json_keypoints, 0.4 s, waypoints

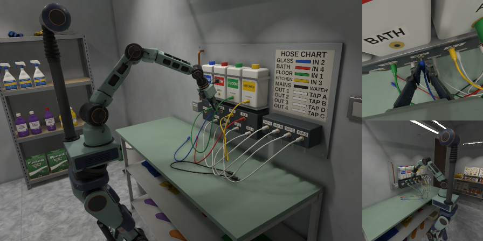R 726 -79 266, 48 0 -88, 0 -100 -1, 14. Base. Camera -203 -1215 700, 48 82 -32, 85 -53 -6
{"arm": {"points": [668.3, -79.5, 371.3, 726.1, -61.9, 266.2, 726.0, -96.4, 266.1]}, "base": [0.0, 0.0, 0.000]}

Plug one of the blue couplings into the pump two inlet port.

{"arm": {"points": [685.4, -79.4, 371.8, 743.5, -65.2, 266.9, 743.4, -92.9, 266.7]}, "base": [-0.3, 0.0, 0.000]}
